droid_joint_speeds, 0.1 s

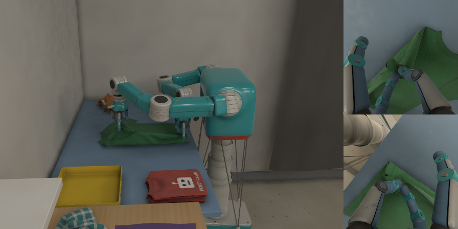R joints 88 2 -70 103 81 -97 111, 245 97 67, 0 0 -100, 100 9 0, 0, tips 0 -7 123, 75 0 122, 0 7 124, -75 0 122. L joints 86 36 -60 68 -95 101 53, 568 162 135, -1 0 -100, 100 9 -1, 0, tips 0 3 123, 75 0 122, 0 -10 124, -76 0 122. Torso joints 351. Base. Camera 334 1588 786, -2 -92 -38, -100 0 4

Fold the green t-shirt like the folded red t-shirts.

[-0.03, 0.05, -0.02, 0.05, -0.02, 0.01, 0.00, 1.00, 0.000, 0.000, 0.000, 0.000, 0.000, 0.000, 0.000, 0.000, 0.000, 0.000, 0.000, 0.000, 0.10, -0.25, -0.04, -0.24, -0.02, -0.02, 0.02, 1.00, 0.000, 0.000, 0.000, 0.000, 0.000, 0.000, 0.000, 0.000, 0.000, 0.000, 0.000, 0.000, 0.000, 0.000, 0.000, 0.00]
